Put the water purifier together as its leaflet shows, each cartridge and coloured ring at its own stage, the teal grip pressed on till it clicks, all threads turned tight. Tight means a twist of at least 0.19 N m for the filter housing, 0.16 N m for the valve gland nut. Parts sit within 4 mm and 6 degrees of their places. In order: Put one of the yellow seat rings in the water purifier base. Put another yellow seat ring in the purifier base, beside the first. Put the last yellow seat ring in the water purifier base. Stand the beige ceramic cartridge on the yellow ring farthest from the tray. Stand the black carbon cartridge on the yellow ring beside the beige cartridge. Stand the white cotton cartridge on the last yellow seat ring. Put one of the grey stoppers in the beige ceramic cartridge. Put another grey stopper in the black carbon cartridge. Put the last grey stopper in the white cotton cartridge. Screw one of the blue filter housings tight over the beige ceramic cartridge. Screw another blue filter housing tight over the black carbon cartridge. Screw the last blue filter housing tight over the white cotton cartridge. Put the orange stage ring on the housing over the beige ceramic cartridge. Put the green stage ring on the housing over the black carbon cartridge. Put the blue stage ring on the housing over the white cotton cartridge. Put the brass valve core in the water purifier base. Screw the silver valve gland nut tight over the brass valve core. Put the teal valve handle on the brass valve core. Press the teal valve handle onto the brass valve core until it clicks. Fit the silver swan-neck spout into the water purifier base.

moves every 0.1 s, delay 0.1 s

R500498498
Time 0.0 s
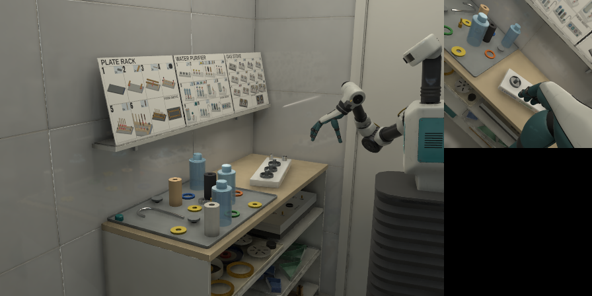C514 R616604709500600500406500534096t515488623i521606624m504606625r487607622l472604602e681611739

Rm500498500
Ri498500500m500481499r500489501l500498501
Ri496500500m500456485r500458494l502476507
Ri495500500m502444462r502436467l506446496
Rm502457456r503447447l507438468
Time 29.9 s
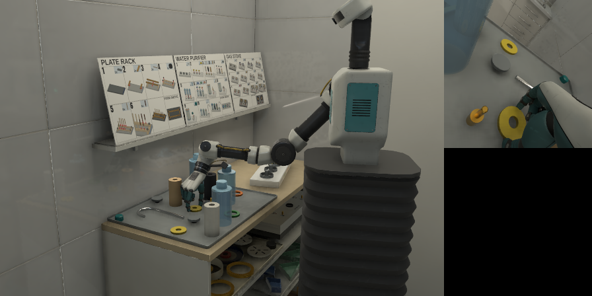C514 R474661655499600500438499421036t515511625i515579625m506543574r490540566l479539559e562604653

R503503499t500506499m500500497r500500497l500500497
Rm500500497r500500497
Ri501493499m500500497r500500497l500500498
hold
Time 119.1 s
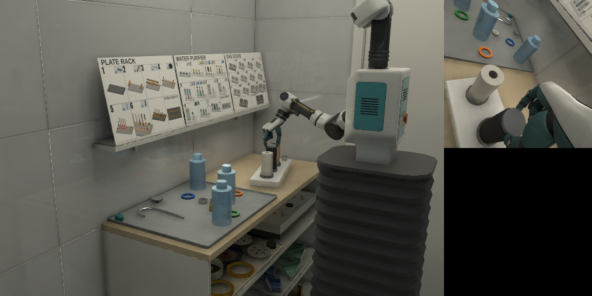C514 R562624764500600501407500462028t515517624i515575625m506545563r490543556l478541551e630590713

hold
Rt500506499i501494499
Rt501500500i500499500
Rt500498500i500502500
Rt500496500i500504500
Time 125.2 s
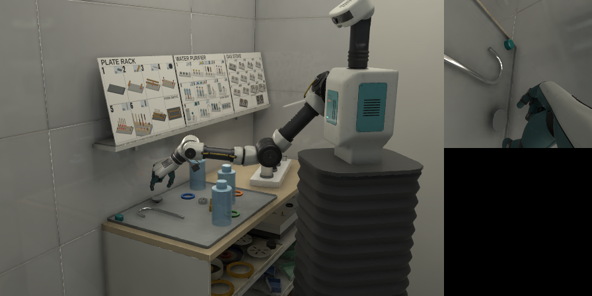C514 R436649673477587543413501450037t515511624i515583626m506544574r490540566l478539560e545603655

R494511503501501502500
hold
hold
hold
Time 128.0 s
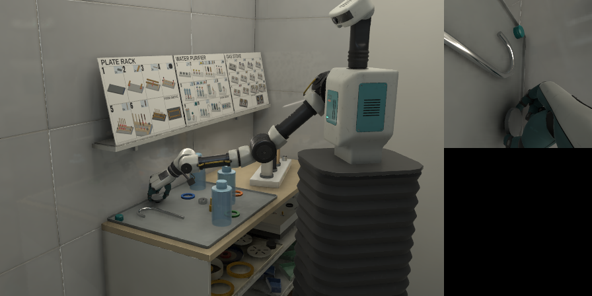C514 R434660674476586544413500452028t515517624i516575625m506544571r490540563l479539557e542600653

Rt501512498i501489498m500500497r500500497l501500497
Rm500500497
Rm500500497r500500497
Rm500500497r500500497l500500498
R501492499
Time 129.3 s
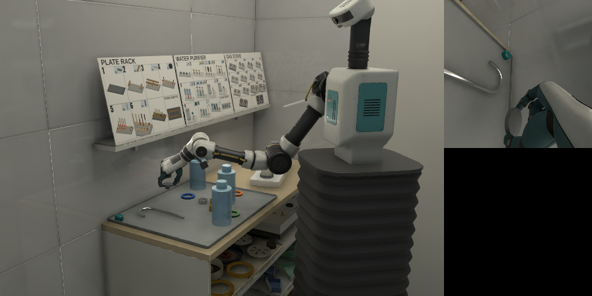C514 R450637663473588539413495451028t515517624i516575625m506545563r490541557l478541552e560614654

R530447499502499502500
R525448503503498501500
R519455505503499501500
R512468505502499500500
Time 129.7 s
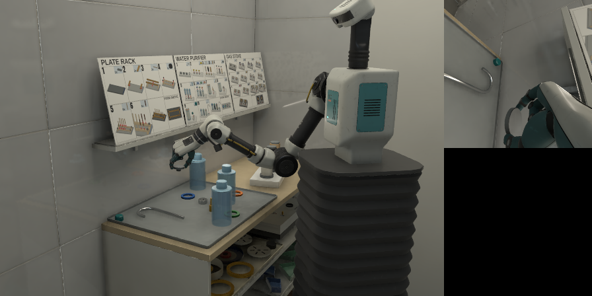C514 R460618664469586541414494449028t515517624i516575625m506545563r490543556l478541551e563615657

R506482502
R502493500
hold
hold
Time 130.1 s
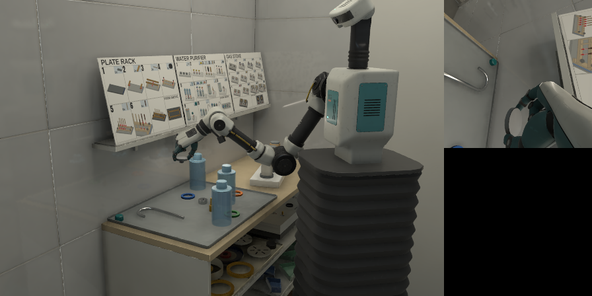C514 R461614665470586542414494449028t515517624i516575625m506545563r490543556l478541551e562614658

B499500499
B493497495
B484494487
B475490479
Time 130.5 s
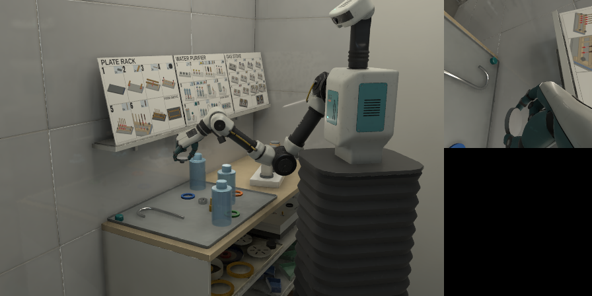C514 R464614668471586542413495450028t515517624i516575625m506545563r490543556l478541551e566614660

B466487472
R504497501500500501500 B458485466
B453483462
B449482458
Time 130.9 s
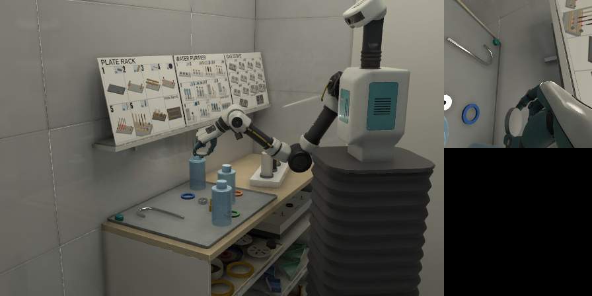C514 R488614691474586545409494459028t515517624i516575625m506545563r490543556l478541551e588615673

B447481456
B445481455
B448482457
B452483460
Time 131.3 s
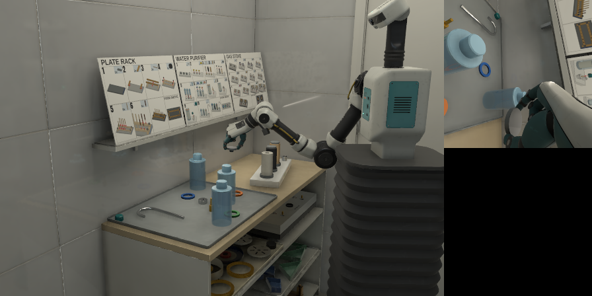C514 R521614717480586548405494471028t515517624i516575625m506545563r490543556l478541551e617614686

B456484464
Rt502512498i500489498l500501500 B463486470
B470489476
B480493483
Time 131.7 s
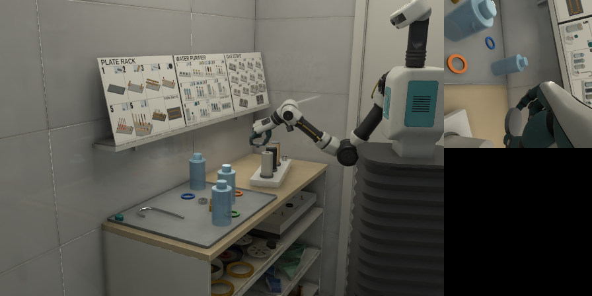C514 R548613733484585549402494480028t516517624i515575625m506545563r490543556l478542551e640614693

B490496491
hold
hold
hold
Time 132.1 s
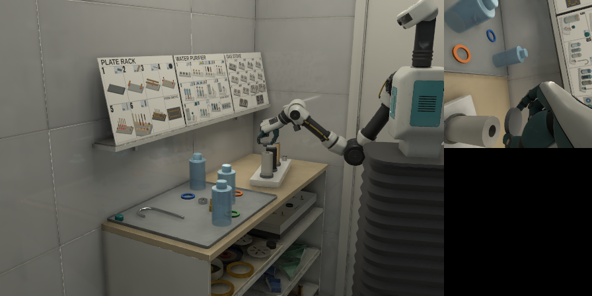C514 R551614735485586550402494481027t517517624i514575625m506545563r490543556l478542551e643614694

Rt499512498
hold
hold
hold
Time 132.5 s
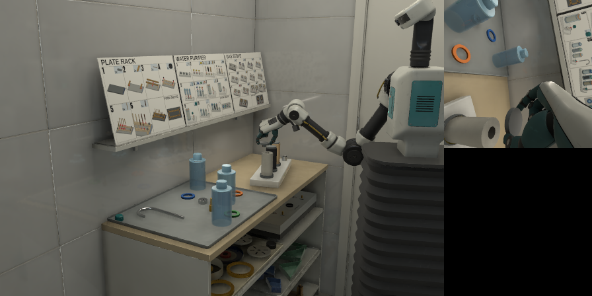C514 R551614735485585550402494481027t516518624i514575625m506545563r490543556l478542551e644614694

hold
hold
hold
R502498499
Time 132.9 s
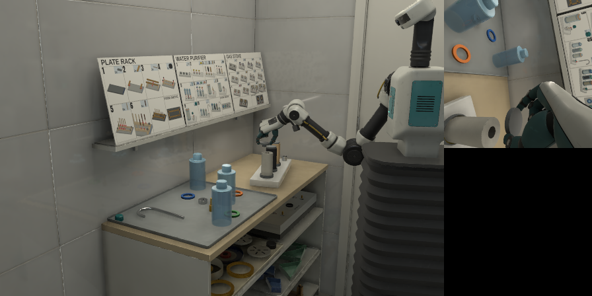C514 R551614735485586550402494481027t516518624i514575625m506545563r490543556l478542551e643614694

R507499500499498498500
R512500502498496496500
R511503506499496495500
R507505508501496496500
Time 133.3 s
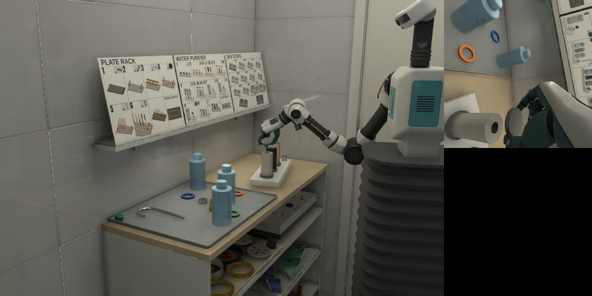C514 R554615736487587548403498478027t516518624i514575625m506545563r490543556l478542551e646614699

R503504505
R502501501501499499500
R501499499t499512498
hold
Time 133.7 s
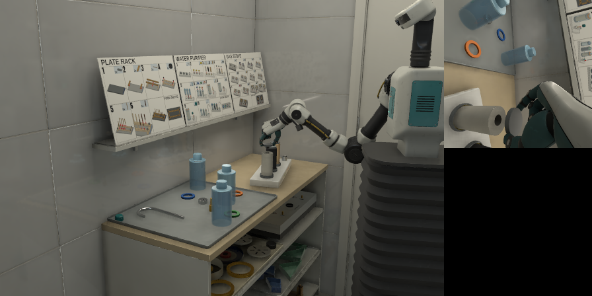C514 R555616738488586549403501475027t516518624i514575625m506545563r490543556l478542551e647614700

hold
R500504499
R500510500501500499500
R500514499
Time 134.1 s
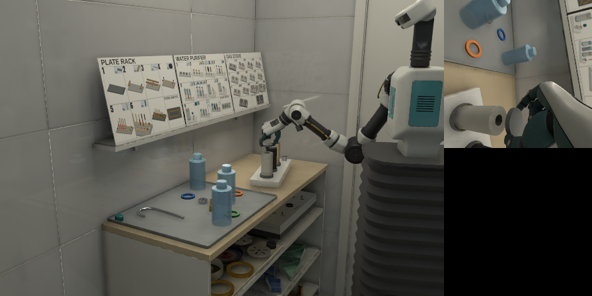C514 R555618738489586549403501475027t515518624i514575625m506545563r490543556l478542551e647614700

R500513499
R500512498
R501509499
R501505499
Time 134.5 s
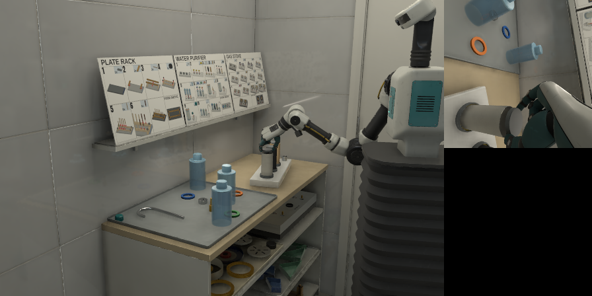C514 R555624738489586549403502475027t515518624i514575625m506545563r490543556l478542551e649615698

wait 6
R501498499
hold
hold
Rt500506499i501494499
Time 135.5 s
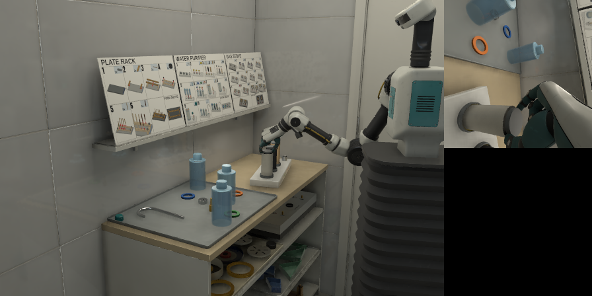C514 R555624738489586550403502475028t515518624i514575625m506545563r490543556l478542551e649615698

Rt500499500i500499500
Rt500498500i500502500
Rt500496500i500504500
Rt500495500i500506500m500499503r500499502l500499501
Ri500506500m500500506r500497503l501498505
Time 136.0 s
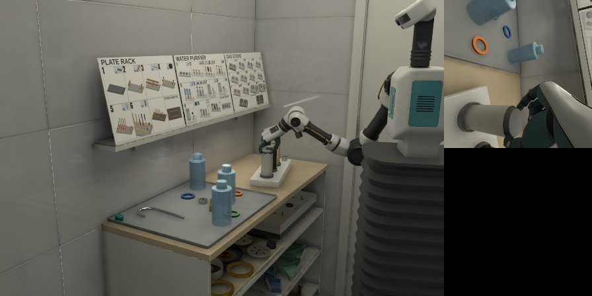C514 R555624738489586550403502475033t515514624i514579625m506545564r490543556l478542551e649615698

Ri501503500m500500506r500498506l500499503
Rm500500506r500499504l501498506
R499493496500500499500t501502500i501498500m500499505r500500503
R495482492498499499500m500499504r500500502
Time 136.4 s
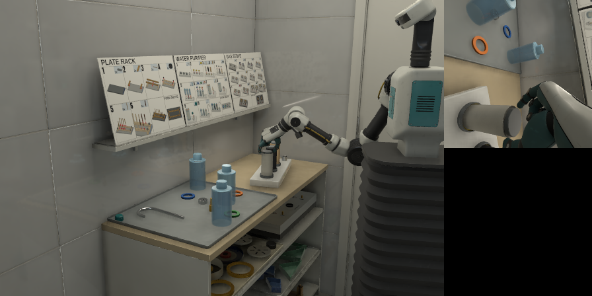C514 R555624738489586549403502475037t515511624i515582625m506544571r490540562l478539557e649615698

R484478483496498497500m500500503r500500502l500500502
R471482470492496495500t500501500r500500502
R461490459490494493500r500500502
R459493456489493493500r500500502l501500501
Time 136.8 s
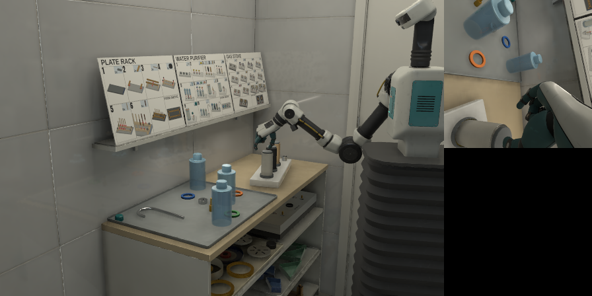C514 R545618728493591541405505470034t515513624i515581625m506544574r490540564l478539559e634610691

R459494455489493493500r500500502
R461494456489493494500
R462493455489492494500
R463492453488491495500
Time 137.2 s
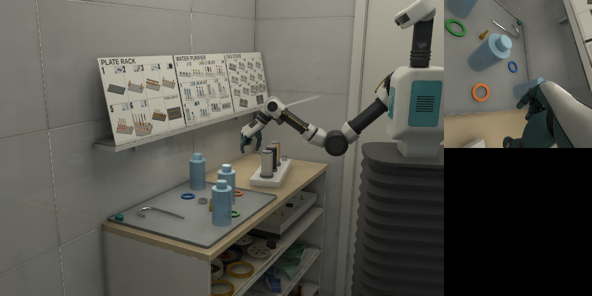C514 R529617710498597526409509460034t515513624i515581625m506544574r490540566l479539560e617599682

R464491451488491496500
R466493451489492497500
R468496450490492499500
R470498448490492500500
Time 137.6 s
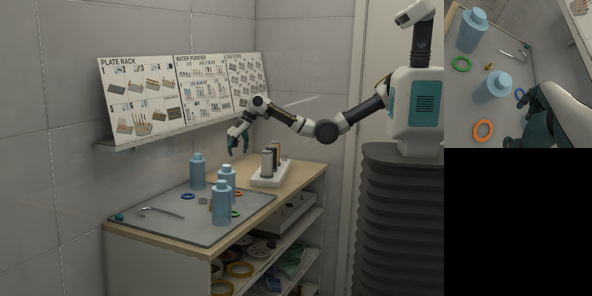C514 R515615689502599511415507448034t515513624i515581625m506544574r490540566l479539560e606585676

R476502455491493501500
R482507465493494502500
R489508478495496502500
R496504490
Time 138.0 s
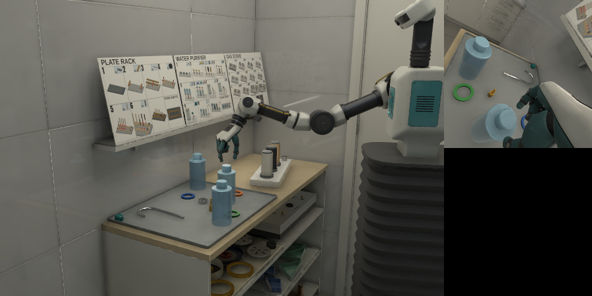C514 R507618674501600501420501440034t515513624i515581625m506544574r490540566l479539560e601577672

hold
R501499499
hold
hold
R501504500
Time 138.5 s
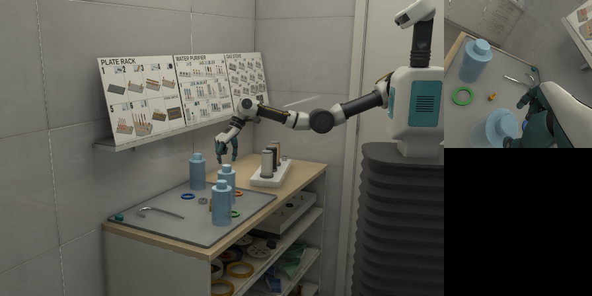C514 R507618674500600500420500440034t515513624i515581625m506544574r490540566l479539560e601577672

R501509500
R501513500
R501513500
R501512499
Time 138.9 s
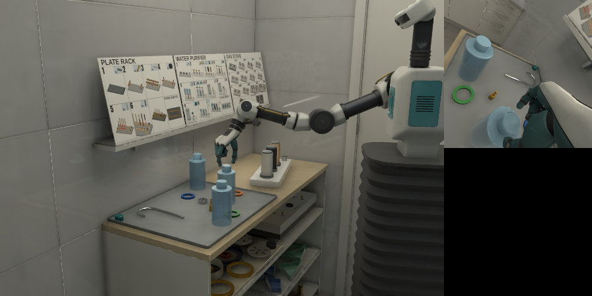C514 R506622674500600500420500440034t515513624i515581625m506544574r490540566l479539560e601577673

R502510499
R501505499
R501502499
hold
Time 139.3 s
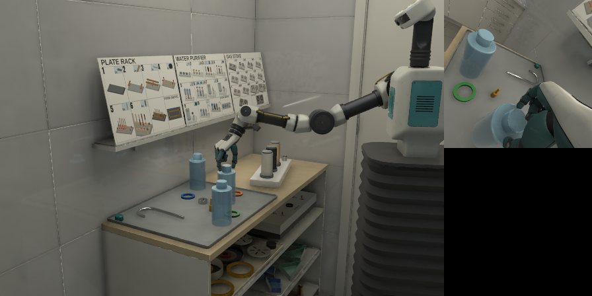C514 R507626674500600500420500440034t515513624i515581625m506544574r490540566l479539560e601577673

Rt500506500i500494500
Rt500512500i500488500
hold
Rt500510500i500489500
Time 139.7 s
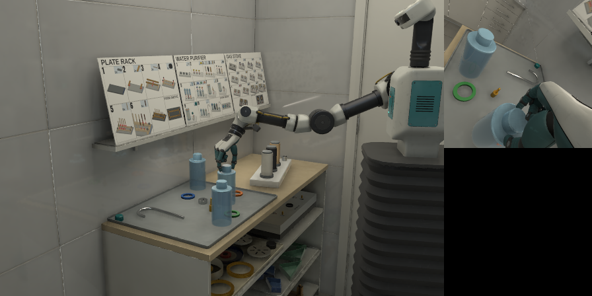C514 R506626674500600500420500440023t515520624i515573625m506544574r490540566l479539560e601577673

Rt500500499i500498500
Rt501505499i501493499m500500498r500500498l500500498
Rt501511497i502488497m500500497r500500497l500500497
Rt501513498i502487497m500500497l501500497
Rt501515497i502485496m500500497r500500497l501500497
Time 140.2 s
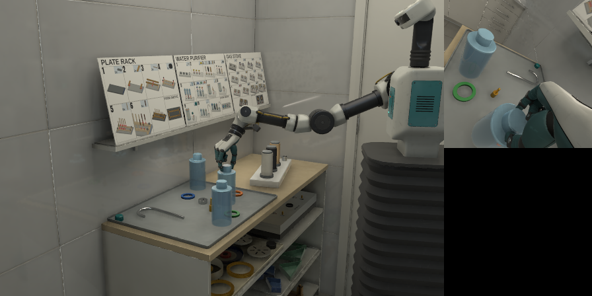C514 R506626674500600500420500440021t515521624i516571625m506544571r490540563l479539557e601577673

Ri501486497m500500497r500500497
Rm500500497l500500498
Rm500500497r500500497l500500498
hold
Rm500500497r500501497l500501498
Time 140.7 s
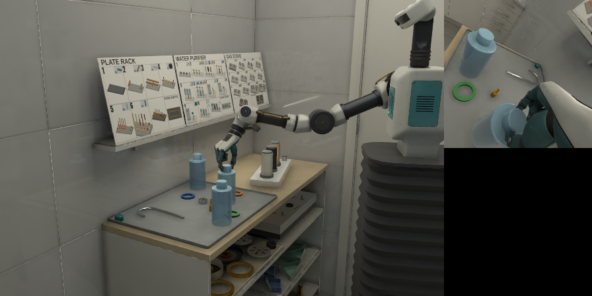C514 R506626674500600500420500440021t515522624i515571625m506544567r490540559l479539554e601577673

R502493499
R502484500m500500497l500501498
R504475508501501500500r499501498
R508472522
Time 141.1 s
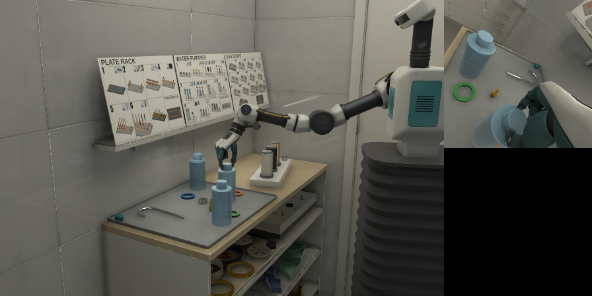C514 R507622676500600500420500440021t515522624i515571625m506544564r490541557l479540552e602578673

R513472537500501500500m500501498l500501499
R515474545500501500500r500502499
R516475549500502500500
R517477550500502500500
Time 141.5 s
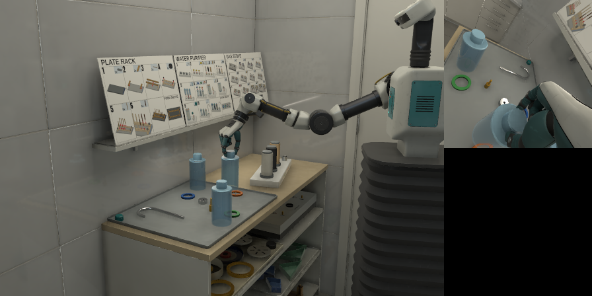C514 R512612693500600501419500442022t515522624i515571625m506545562r490543556l478541551e603579683

R518477549500502500500
R518476549500502500500
R518475549500502500500
R519475548500503500500
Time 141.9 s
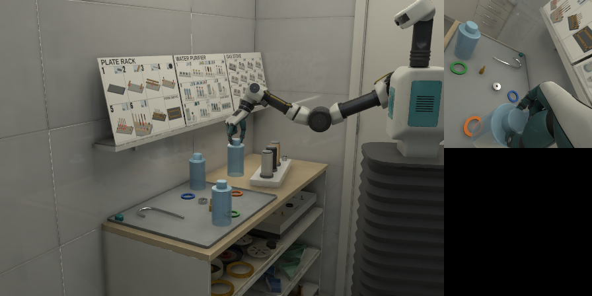C514 R518603713499600501417500444022t515522624i515571625m506545562r490543556l478541551e606578696

R521475547500503500500
R522474547500504500500
R523473547500504500500
R524472545500505500500
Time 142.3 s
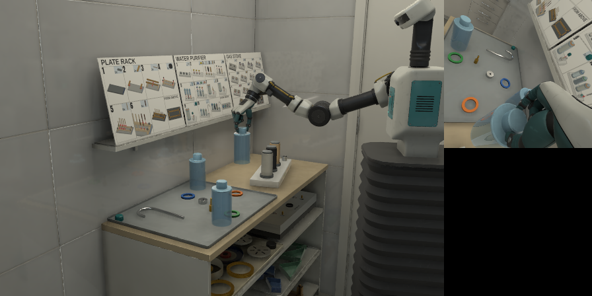C514 R526594732499600500414500448022t515522624i515571625m506545562r490543556l478541551e609573709

R526473544500505499500
R528474542500505499500
R531476543500505500500
R533479543500505500500
